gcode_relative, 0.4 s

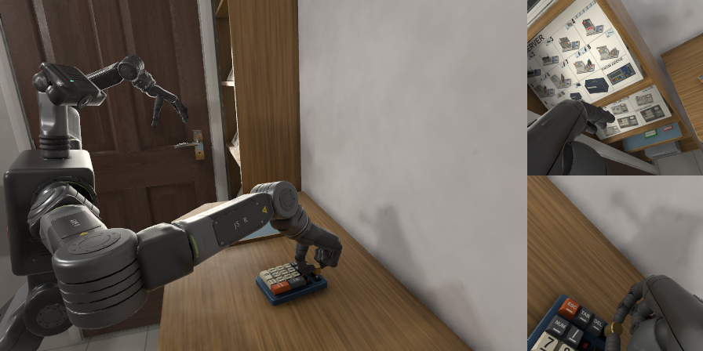R 507 -466 37, 1 0 -100, 100 -8 1, 4, tips 17 33 106, 18 60 108, 6 45 63, -10 43 56, -22 42 51. L 406 273 310, 0 0 -100, -100 0 0, 96, tips 15 12 123, 21 -106 124, 4 -106 125, -13 -107 122, -28 -104 102. Base. Camera 118 -959 451, 46 84 -29, 87 -49 -5

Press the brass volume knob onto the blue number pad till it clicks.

T1 G91 G1 X0.1 Y0.3 Z-8.6 A0.0 B0.0 C0.0 S0.0
T1 M100 (thumb) 0.0 -1.4 0.7
T1 M100 (index) -0.4 1.0 0.6
